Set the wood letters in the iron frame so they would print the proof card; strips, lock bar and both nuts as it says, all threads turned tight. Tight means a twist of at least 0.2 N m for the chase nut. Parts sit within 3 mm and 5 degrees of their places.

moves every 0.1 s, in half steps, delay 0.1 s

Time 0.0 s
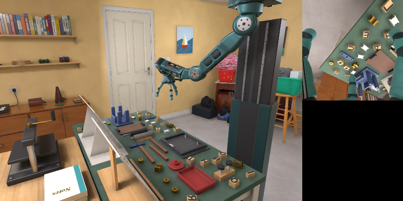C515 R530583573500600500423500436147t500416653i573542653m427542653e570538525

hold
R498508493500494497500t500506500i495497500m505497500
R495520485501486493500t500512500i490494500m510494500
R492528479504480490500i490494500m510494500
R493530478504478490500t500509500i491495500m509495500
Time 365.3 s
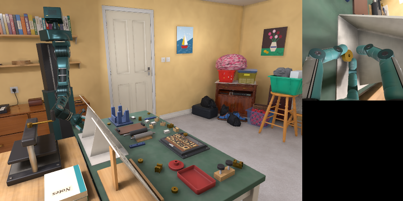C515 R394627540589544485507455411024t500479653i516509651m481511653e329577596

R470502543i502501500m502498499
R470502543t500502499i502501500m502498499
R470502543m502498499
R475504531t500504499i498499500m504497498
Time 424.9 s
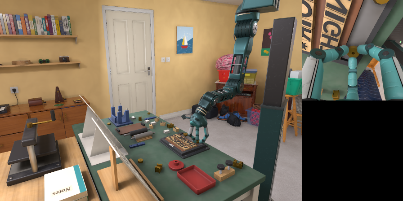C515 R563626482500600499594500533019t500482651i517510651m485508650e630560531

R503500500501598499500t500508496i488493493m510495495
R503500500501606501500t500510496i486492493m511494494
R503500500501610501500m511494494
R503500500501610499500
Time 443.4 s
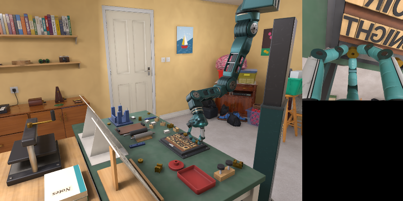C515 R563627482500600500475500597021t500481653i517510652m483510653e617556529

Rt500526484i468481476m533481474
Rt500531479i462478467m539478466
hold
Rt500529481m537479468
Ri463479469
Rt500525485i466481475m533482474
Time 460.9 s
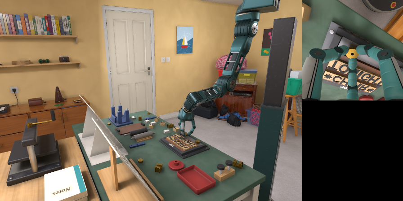C515 R550626504500600500530500405019t500481651i515509652m484509651e608551521

R500498500501608499500
R500498500500610497500
R500498500499610499500
R500498500500610500500i488492493m512492493
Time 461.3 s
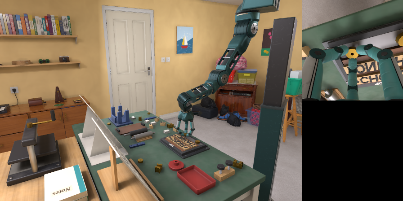C515 R550626504500600500453500412019t500481651i515509652m484509651e594541517

R501498499500610500500i488492493m511492493
R501498499500610500500i488492493m511492493
R501498499499610499500i488492493m511492493
R501498499499610499500i488492493m512491493
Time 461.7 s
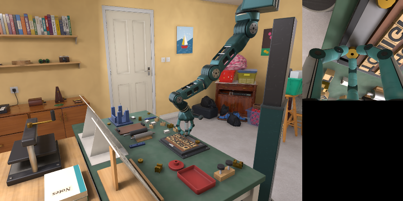C515 R550626505500600501404500473019t500481651i515509651m484509651e587537522

R501498499499610499500i488491493m512491493
R501498499499610501500i488491493m511491494
R501498499499610501500i488491493m511491494
R501498499499610501500i488491493m511491494
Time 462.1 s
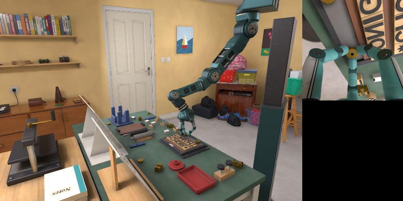C515 R550626505500600501414500551019t500482651i515509651m484509651e596547530

R501498499499610501500i488491493m512491493
R501498499499610501500i488491493m512491493
R501498499499608501500i488491493m511491493
R501498499499610501500i488491493m511491493
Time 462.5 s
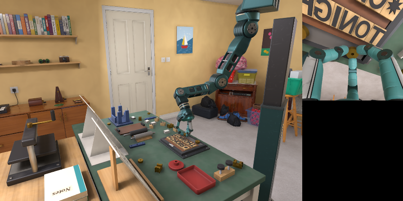C515 R550626505500600500477500597019t500482651i515509652m484509651e611555536

R501498499499610501500i488491493m511491493
R501498499500610500500i488491493m511491494
R500498497501604501500t500507497i491493495m508493495
R500498497500566503500t500503499i497497498m503498498
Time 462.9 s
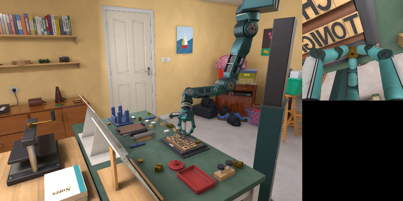C515 R550626505501600500553500585019t500482651i516509652m484509651e623560537

R500498497500528503500t500499500i501500500m499500500
R499498499501504501500t500498500m499501500
Rt500497500i500500499m498501500
Ri500500499
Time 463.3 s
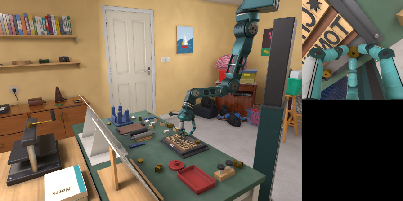C515 R550626504500600499570500572023t500481651i518510652m483510651e625560537

Rt500499500
Rt500501500
R501500501500498500500t500501500
Ri499499500
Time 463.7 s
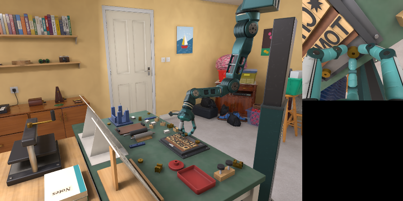C515 R550626504500600500569500572025t500479651i519511652m482510651e625560537

hold
R500502500500494500500
R500502500500458500500
R500500500500418500500
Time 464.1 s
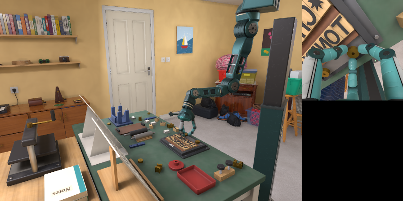C515 R551626504500600500559500580024t500480651i518511652m482510651e624560537

R499500501500396500500
R497500500500390500500
R499500499500390500500
R499498499500390500500
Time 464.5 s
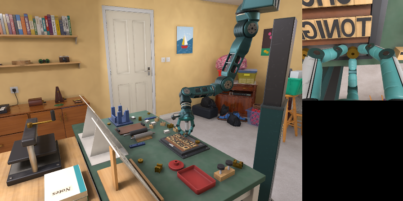C515 R550626505499600500496500600024t500480651i518510652m482510651e615557536

R500498500501390499500
R500500500501390499500
R500500500500390497500
R499500499500388497500
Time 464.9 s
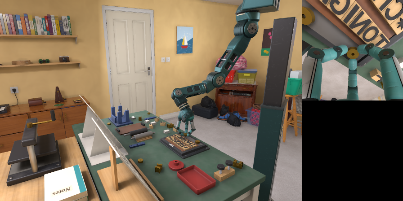C515 R550626505499600500425500567024t500480651i517510652m482511651e600549532

R499500499501388499500i501500500
R500500500501390501500
R500498500501390501500
R500498500501390501500
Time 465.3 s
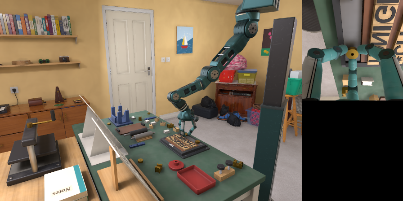C515 R550626504500600499400500492024t500479651i517510651m482511651e589539524

R500500500501390501500
R500502500501388501500
R500500500501388501500
R501500499501390501500
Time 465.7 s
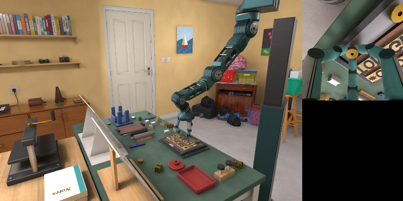C515 R550626504501600499445500417025t500479651i518510652m482511651e594541517

R501500499501390501500
R500500500501390501500
R500500500501388501500
R500500500500388500500
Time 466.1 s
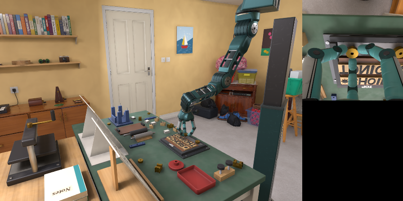C515 R550626504501600500512500401025t500479651i518510652m482511651e604549519

R500500500499390501500
R503502500499390501500
R503502500499390501500
R501500501499390501500t500499502i500500501m499500502
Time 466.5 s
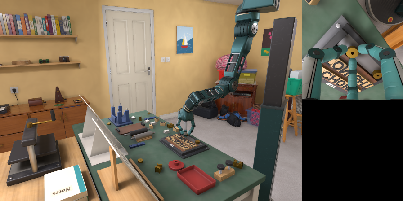C515 R550626504501600500580500440025t500479651i518511652m482511651e618557527

R501500501499396501500t500497502i498499501m502499502
R500500500499400501500t500498501i501501501m502499501
R499502499499430501500t500502499i497498498m503498498
Rt500509497i490494495m509495495
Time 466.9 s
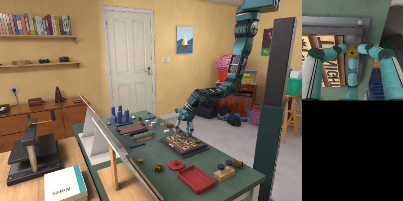C515 R550626504500600500600500510025t500477653i518511653m483510653e627560534

Rt500514495i484491492m514492492
R500500500t500512495i484491492m515492492
Ri484491492
hold
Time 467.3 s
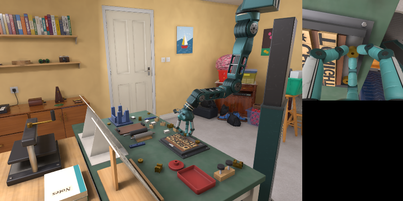C515 R550626504499600500599501516019t500482651i516509652m485509651e627560535

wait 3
R499500499
hold
hold
R499500499500540500500
R499500499500578500500
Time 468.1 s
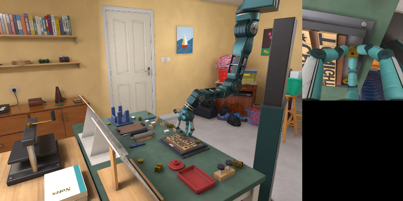C515 R550626504500600500600500505019t500482651i516509652m485509651e627560534

R499500499500598500500
R499500499501606499500
R499500499501612499500
R499500499500612500500
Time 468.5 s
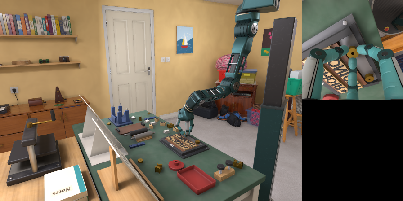C515 R550626504500600500577500436019t500482651i516509652m485509651e619557527

R500498500500612500500
R501498499501610499500
R500500497501612499500
R500498497501612499500
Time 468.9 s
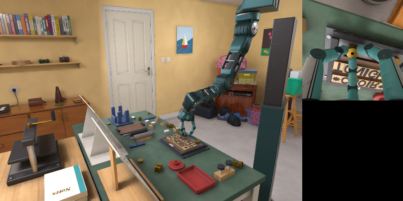C515 R550626504499600500507500400019t500481651i516509652m485509651e606550520

R501498499500612497500t500512495m512493493
R501498499499610499500
R501498499499610499500
R501498499499610499500
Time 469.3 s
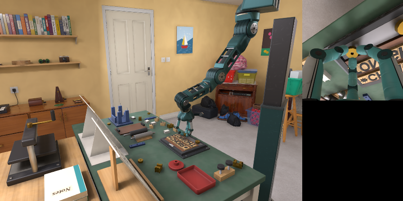C515 R550626504499600500441500419019t500481652i515509651m485509651e595542517

R501498499499612499500
R500498497499612499500
R500498497499610499500
R500500497497610500500
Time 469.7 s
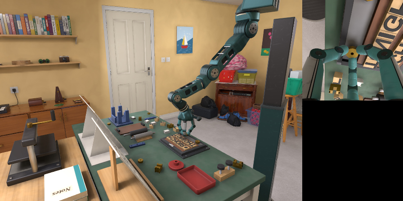C515 R550626505500600501401500487019t500481652i515509651m485509651e587537521

R500500497497610500500
R500498497497610500500
R500498497499610501500
R500500497499610501500
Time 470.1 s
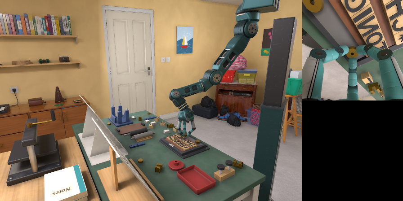C515 R550626505500600501429500570019t500482652i515509652m484509651e598548532

R500500497499610501500
R500498497499610501500
R500498497499610501500
R500500497500610503500
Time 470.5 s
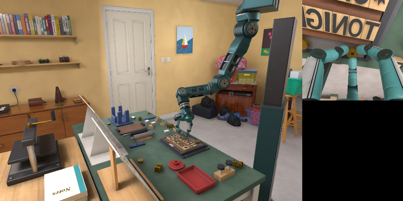C515 R550626505501600500490500600019t500482652i515509652m484509651e609555535

R500500497500610503500
R500498497500608503500t500510495i487493493m512492494
R498498496500580503500t500505498i494497497m505496498
R498498496500538503500t500499500i499500500m499500500
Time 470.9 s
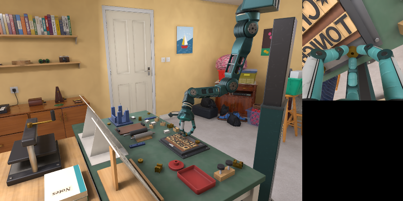C515 R550626505501600499563500578019t500482652i516509652m485509651e623559537

Ri501500500m499501500
R499500499501498501500t500498500m498501500
Rt500497500i500500499m498501500
Rt500497500i500500499m498501500
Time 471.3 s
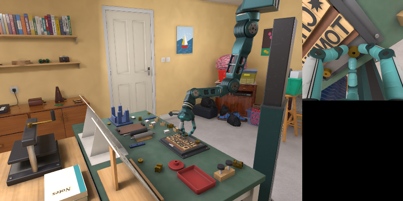C515 R550626504500600499569501572025t500480652i519511653m482510652e625560537

hold
Ri499500499
hold
Ri499499499
hold
R500500503
hold
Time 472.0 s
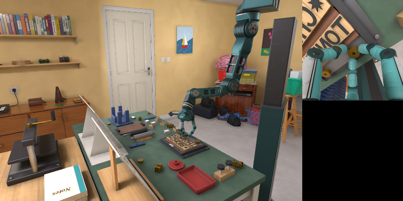C515 R550626504500600500569500573027t500478652i519511652m481511652e625560537

hold
R500502500500458500500t500499500i501501500
R500502500500414500500t500498501i502501501m499501501
R500500500500394500500t500498501
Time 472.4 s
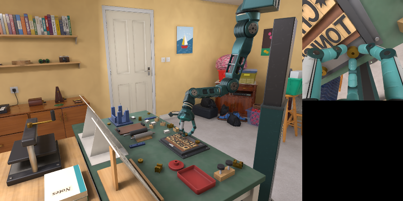C515 R550626504500600500545500589027t500478651i520511652m481511652e621559537

R500500500500390500500t500498501
R497502500500390500500t500498501
R497500500500390500500
R499498499501390499500m499500500
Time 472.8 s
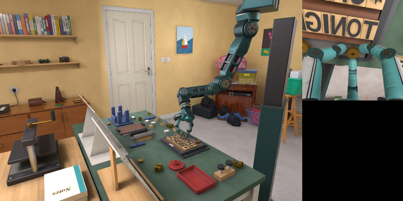C515 R550626505499600500477500597030t500476653i520511652m480512652e612556536

R499498499501388499500
R499500499501388499500i502501501
R499502499501388499500i502501501
R499500499501390499500
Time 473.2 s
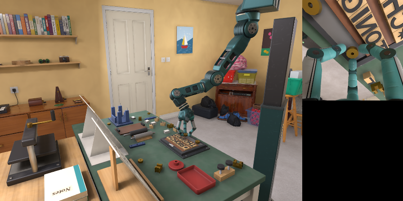C515 R550626504499600499409500541030t500476653i519511652m479512653e593544529

R501500499501390499500i503502501
R503500500503390500500
R501500501503388500500i503502501
R500502500501388501500
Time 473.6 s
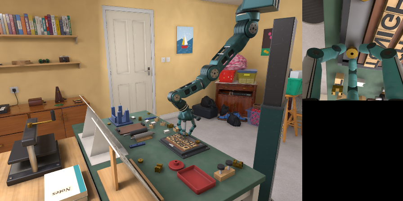C515 R550626504500600499407500463031t500476653i521512652m479512653e587536520

R500502500501388501500
R500500500501388501500i499500500
R499500499501388501500
R499502499500390503500m498501501
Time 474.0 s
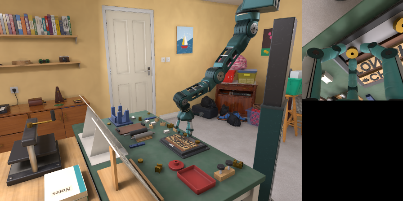C515 R550626504501600499463500407031t500476653i522513653m480511652e597543517

R500502500500390503500
R500502500500388503500m498501501
R500502500500388503500
R500502500500388503500m497501501
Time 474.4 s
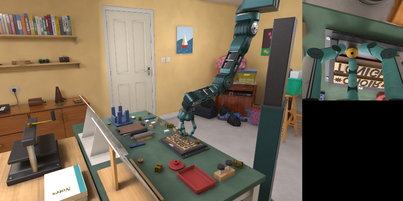C515 R550626504501600500541499409031t500476653i522512653m480512652e611553522

R500502500500388503500
R499502499499388501500
R499500499499390501500t500503500i498499500m501499500
R497500500497394503500t500506500i495497500m505497500
